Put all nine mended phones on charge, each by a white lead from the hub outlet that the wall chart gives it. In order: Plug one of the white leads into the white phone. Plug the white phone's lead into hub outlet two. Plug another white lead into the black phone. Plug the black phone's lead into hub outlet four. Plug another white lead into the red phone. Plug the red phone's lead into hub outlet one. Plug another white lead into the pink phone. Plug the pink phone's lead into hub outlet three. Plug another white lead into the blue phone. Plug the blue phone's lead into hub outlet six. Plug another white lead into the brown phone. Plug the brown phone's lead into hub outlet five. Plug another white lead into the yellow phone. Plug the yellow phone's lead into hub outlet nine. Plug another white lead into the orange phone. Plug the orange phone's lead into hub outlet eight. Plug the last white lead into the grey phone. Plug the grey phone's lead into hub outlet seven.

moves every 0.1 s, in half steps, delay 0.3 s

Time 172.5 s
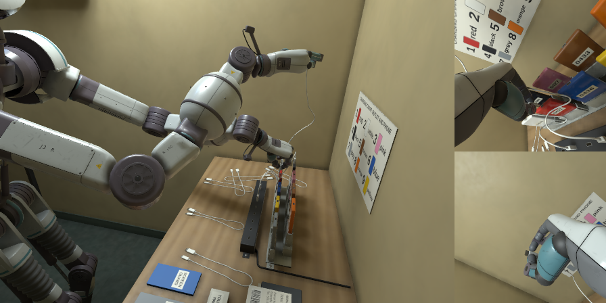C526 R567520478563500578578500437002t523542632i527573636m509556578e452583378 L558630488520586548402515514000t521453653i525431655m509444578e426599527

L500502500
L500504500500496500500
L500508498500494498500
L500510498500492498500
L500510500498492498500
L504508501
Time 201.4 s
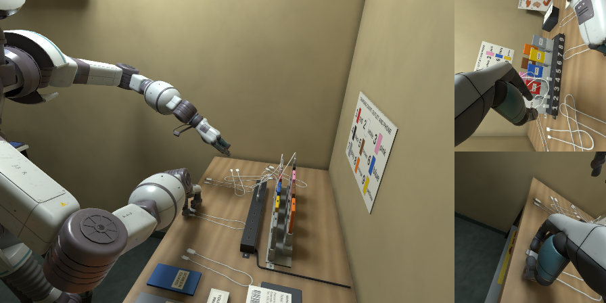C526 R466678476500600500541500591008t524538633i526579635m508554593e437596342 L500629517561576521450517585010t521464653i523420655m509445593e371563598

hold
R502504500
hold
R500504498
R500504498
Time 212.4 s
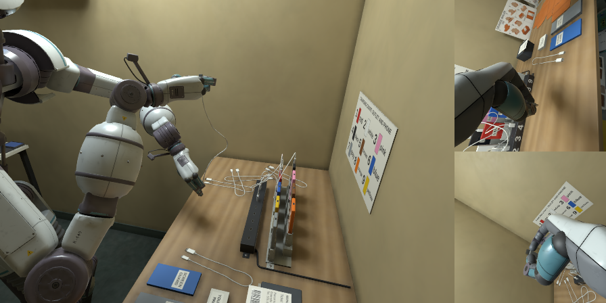C526 R485534463534500594594500466002t524542633i527573635m508556579e417625357 L480644467541590516448508585000t521454653i525433655m509446579e394583579

R596434496500516500500e563442541 L595432502501458496500
R598436496500516498500e556440538 L600436504503460493500
R603448497500516500500e550444537 L602446503503464495500
R607462499502514500500e543450532 L607462503503466495500
R613476500502512500500e542438500 L612474504503470495500
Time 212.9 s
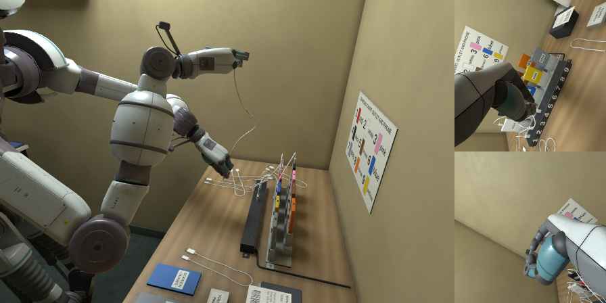C526 R512516462547500588588500453002t524542633i527573635m508556579e435609367 L506625469533589532419510558000t521454653i525432655m509444579e411582564

R617490501500512500500e538440495 L614488506502472498500
R619494499500512498500e528450514 L618492505501474496500
R617502501500510500500e527454516 L616500505503476495500
R614504504500510500500e531442504 L612504508503478495500
R605510501500508500500i502491495e526450510 L604506505501482496500
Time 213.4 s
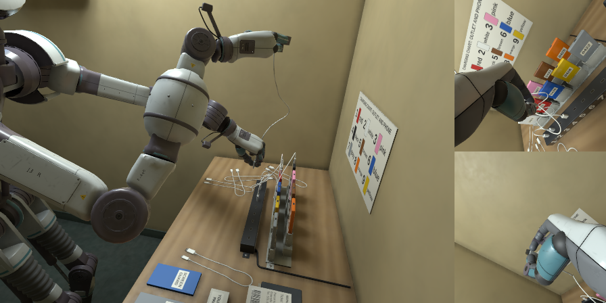C526 R542508462557500582582500443002t524542633i527573635m508556579e446593371 L535617471523588541406510532000t521454653i525432655m509444579e428579544

R591514499502506500500e520456509 L589510503501488496500
R569520502e516462498 L567516504501494496500
R547518501500504500500e510474499 L549518503501498496500
R529516502e505490503 L531516502
R514510502 L516508502
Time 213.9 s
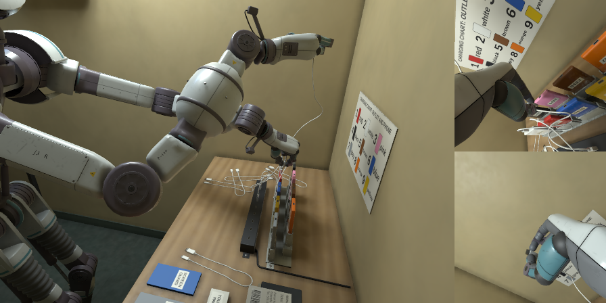C526 R571510463562500579579500438002t524542633i527573635m508556579e452580372 L562620473516587546402511515000t521454653i525432655m509444579e439575524

R506504501 L508504501
hold
hold
hold
R500502500 L500504500498498498500
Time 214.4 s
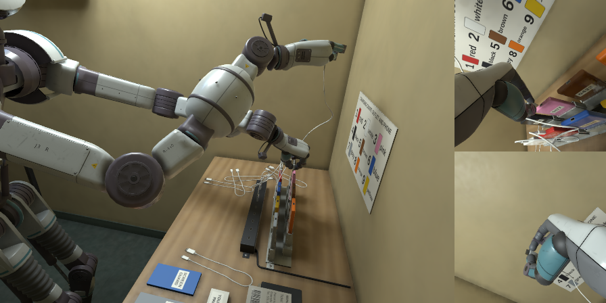C526 R577513463563500578578500437002t524542633i527573635m508556579e453579373 L568622474517587547402512514000t521454653i525432655m509444579e440575520

L500508498493496497500
L500510498493496497500
L502508498494496499500
L502508502
L505506503496500501500
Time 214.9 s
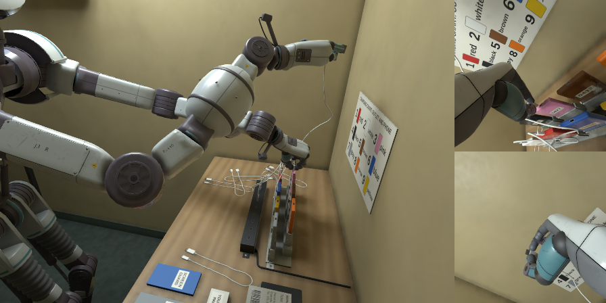C526 R577513463563500578578500437002t524542633i527573635m508556579e453579373 L568624473518588544402514512000t521454653i525432655m509444579e439577520

L505506505
L505504505
L503504506
L503504504
L501504504502500500500
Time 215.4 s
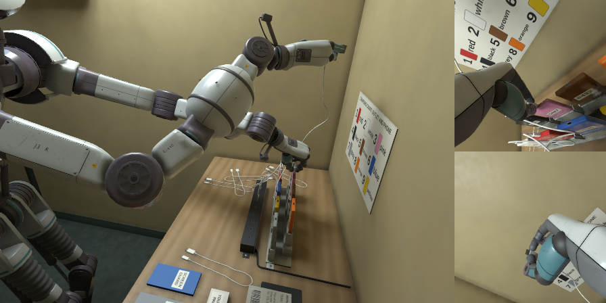C526 R577513463563500578578500437002t524542633i527573635m508556579e453579373 L569625474517589542402514510000t521454653i525432655m509444579e439577519

L500504502506500499500
L499504496514500496500t503487496i502512496
L497506490523500493500
L496508488527500492500
L497510490525500492500e507496479
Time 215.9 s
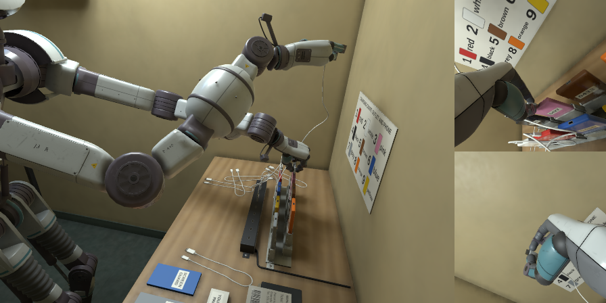C526 R577513463563500578578500437002t524542633i527573635m508556579e453579373 L570626475518588544402515511000t521454653i525432654m509444579e440578518

L499508494516500496500
hold
hold
hold
Rt502507498
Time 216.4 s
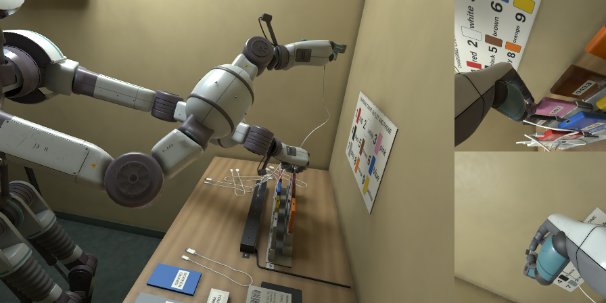C526 R577513463563500578578500437002t524542633i527573635m508556579e453579373 L569627473523577560403518514000t521453653i525432655m509444579e441577514

hold
hold
L500504502
hold
Lt504486496i502514495
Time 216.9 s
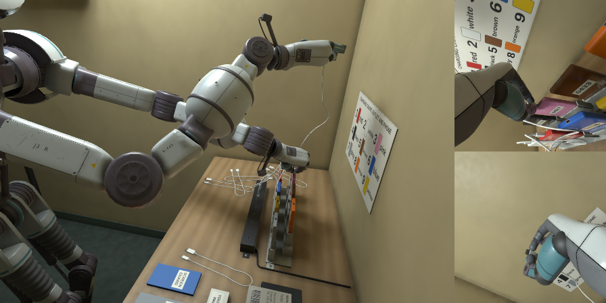C526 R577513463563500578578500437002t525542634i527573635m508556579e453579373 L569627473523577560403518514000t521453653i525432655m509444579e441577514

L498504502500498502500t504486495i502515494
L496504503
L496506501
L496506501500498500500
L496508499
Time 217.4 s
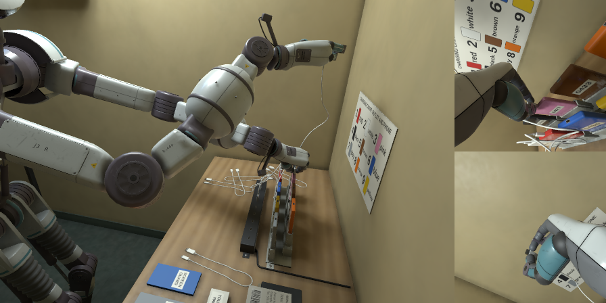C526 R577513463563500578578500437002t525542634i527573635m508556579e453579373 L569626473522577560402517514000t521453653i525432655m509444579e441577514

L498508498500498500500
L498508500500498500500
L498510502498498500500
hold
Lt502487495i503516494
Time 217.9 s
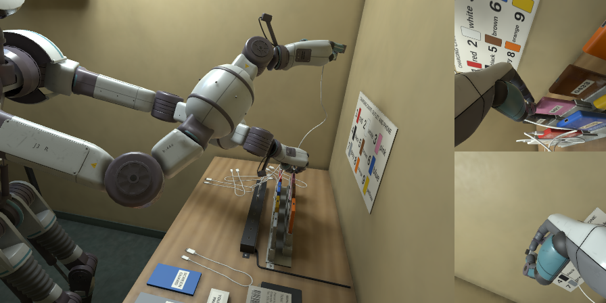C526 R577513463563500578578500437002t525542634i527573635m508556579e453579373 L568627473522577560402518512000t521453652i525432655m509444579e441577514

L500508502500500500500
hold
hold
hold
hold
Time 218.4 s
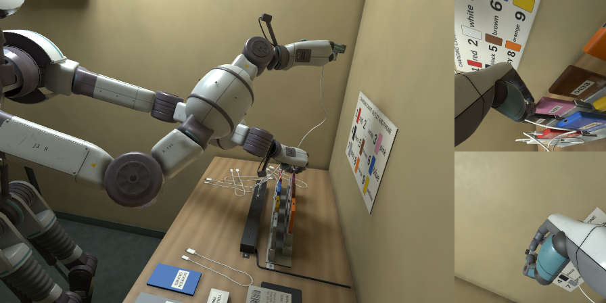C526 R577513463563500578578500437002t525542634i527573635m508556579e453579373 L568627473522577560403519512000t520453652i525431655m509444579e440578514

L499510504t503484495i503518493
L499514506t503483494i503520492
L499516506500500500500t503482494i503521492
L499520504500498498500
L499520504
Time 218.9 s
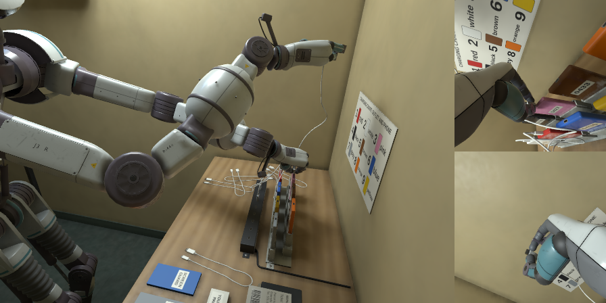C526 R577513463563500578578500437002t525542634i527573635m508556579e453579373 L568627473522577560403519512000t520452652i525431655m509444579e440578514

L499520504500498500500
L499520504
L499520506
L501518510
L502518512
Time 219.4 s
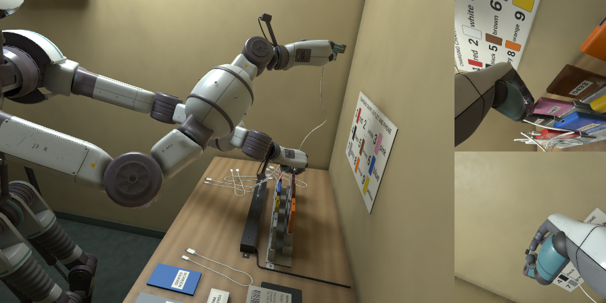C526 R577513463563500578578500437002t525542634i527573635m508556579e453579373 L568628472524576560403521511000t517450651i524430655m509444579e440579514

hold
L501516508
hold
hold
hold
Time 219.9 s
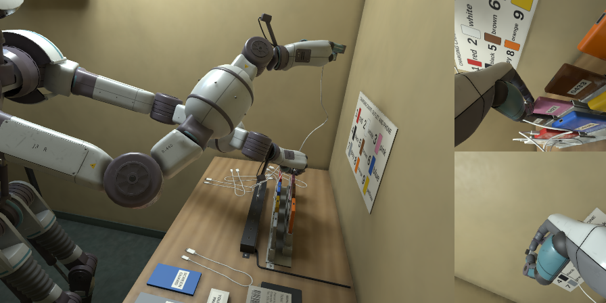C526 R577513463563500578578500437002t525542634i527573635m508556579e453579373 L568629473524576560403521511000t517449651i524430655m509444579e440579514

hold
L503510506501500504500t505488497i503518494
L503506506501502506500t502496499i501506498
L505502505501504506500t500500499i500499500
L505498505t500500499
Rt500508497i501492496 L502494500500502502500t501500500i500499500
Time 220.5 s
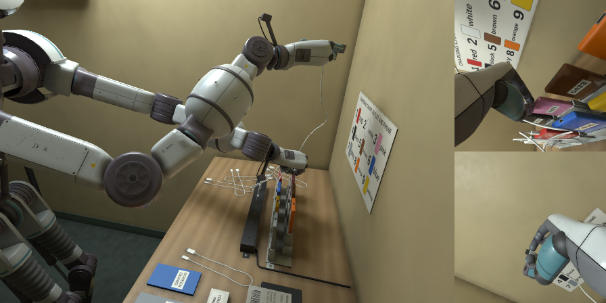C526 R577513463563500578578500437002t525542634i527573635m508556579e453579373 L568629473523576560403520511000t516450651i524430656m509444579e440579514

L497492492t501501500
L491490483498500502500t500502500i499498499
L483488478496500501500t501508501i499493499m500502503
R500506500 L463484485490500499500t503514502i498488499m500501504
R500508502 L441484496482500499500t504512502i499491500m500501509e477512566
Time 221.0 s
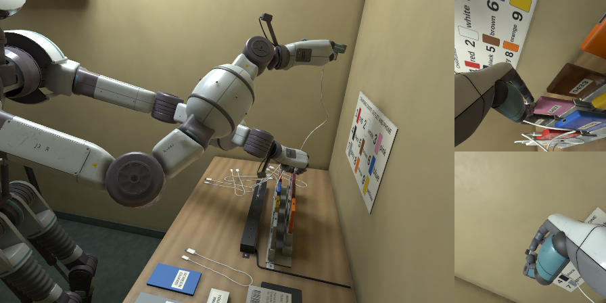C526 R577513463563500578578500437002t525542634i527573635m508556579e453578373 L568628472522577560403518514000t517452651i524427656m509444579e440578514

R501508504 L417482514473500498500t503506501i499496500m500499506e460520599
R499508504 L397482525467500497500m500500504e442530616
R498512502 L386484533463500497500i500501500m500500503e427536622
R498510500 L384484535459500498500m500500503e418534617
R496514501500502500500 L394484534457500498500t501501500e413532608
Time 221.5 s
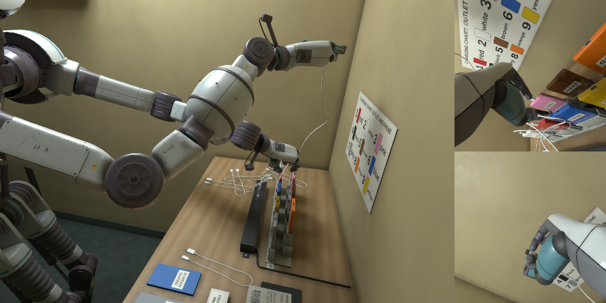C526 R577514463563500578578500437002t525542634i527573635m508556579e453579373 L553623470525585547403522511014t520465653i523417655m509445587e432583534

R492520503 L408486532455502496500m500500503e409528598
R487528508500504500500 L428488531449502497500e409524586
R479530511500506500500 L446488530445502496500e408522576
R474532514500508500500 L456490529443502494500m500500501e407522568
R473538512500508500500 L462494530441502494500e406522562
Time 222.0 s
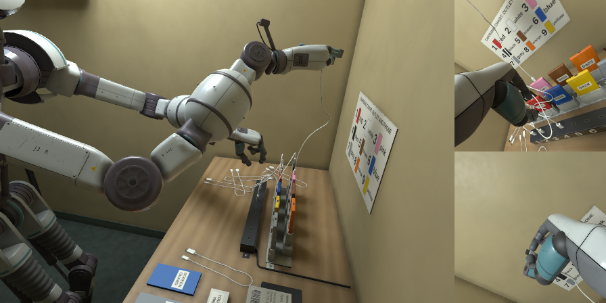C526 R575518464564500577577500436002t525542634i527573635m508556579e451583374 L525618477530595510405530502014t521466653i523417655m509445591e408591562

R474536514500508498500 L466492527439502495500e407522554
R474534514500508500500 L466490527438502493500e408520546
R472536516500508500500 L466494527438502493500e408520538
R472538516500508500500 L465496525438502493500e411524529
R472538514500508500500 L467496525438502493500
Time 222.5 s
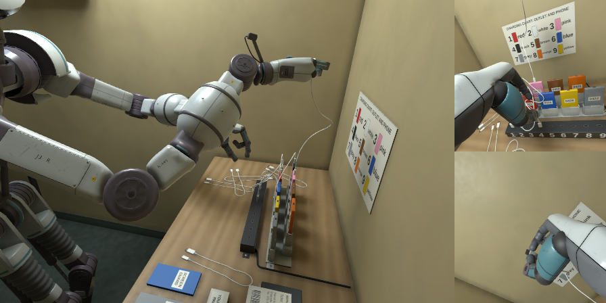C526 R568526467569500573573500431002t525542634i527573635m508556579e447592377 L514614482535585460406532487014t521466653i523418655m509445592e383597578

R472538514500508500500 L469498523438502493500
R466544513502508500500 L475498520438502491500
R458548514502510500500e472542514 L481500519438502491500
R451556513500512500500 L490500516440502493500
R445558512500512500500 L498498512440500493500
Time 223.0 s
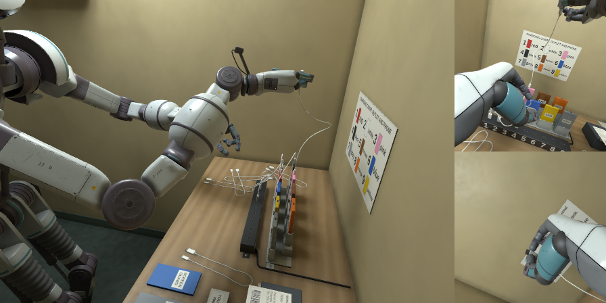C526 R560536470574500567567500426002t525542634i527573635m508556579e441603381 L505611486538548421408527471014t521466653i523418655m509445592e362604582

R439566513500510500500e457552512 L503500510438500493500
R437564513500512500500e457550510 L505500507438502493500
R437564513500512498500e456548515 L507498505438502493500
R438568515500512500500e452550515 L505500503438502493500
R437570513500512500500e452548515 L504500501440500493500
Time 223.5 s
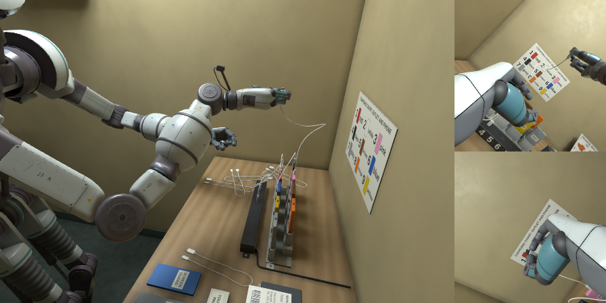C526 R546552473580500559559500420002t525542634i527573635m508556579e430616384 L503608489539496408409514461014t521466653i523418655m509445592e358612577

R437566513500512500500e451544513 L506498501440500493500
R439570513500512500500e451542513 L508498497440502493500e514560427
R443566512500510500500e453538513 L509494493440502493500e515558421
R453560511500508500500e459532508 L512492482447500494500
R465552507500508500500e466524505 L514486474453500495500
